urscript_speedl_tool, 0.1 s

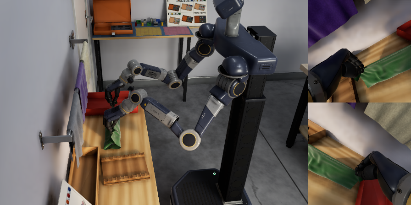R -220 929 1433, -8 98 -16, -99 -10 -12, 0, tips 14 39 126, 21 50 125, 4 48 126, -13 47 121, -28 49 110. L -199 928 1228, -12 98 15, 99 10 11, 0, tips 14 -40 125, 21 -52 126, 4 -50 125, -12 -47 122, -28 -49 109. Base. Camera 1057, 1 54 84, 100 -1 0

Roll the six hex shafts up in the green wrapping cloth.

speedl(in_tool([-0.009, 0.080, 0.040, 0.00, 0.00, 0.00]), a=5) # right
rq_move(255) # right
set_thumb([0.003, 0.019, -0.009]) # right
set_index([0.000, 0.000, 0.000]) # right
set_middle([0.000, -0.015, -0.008]) # right
set_ring([0.000, 0.000, 0.000]) # right
set_little([0.000, 0.000, 0.000]) # right
speedl(in_tool([-0.006, -0.080, 0.042, 0.00, 0.00, 0.00]), a=5) # left
rq_move(255) # left
set_thumb([0.000, -0.020, -0.010]) # left
set_index([0.001, 0.011, -0.005]) # left
set_middle([0.000, 0.000, 0.000]) # left
set_ring([0.000, 0.000, 0.000]) # left
set_little([0.000, 0.000, 0.000]) # left
set_base([0.000, 0.000, 0.00])
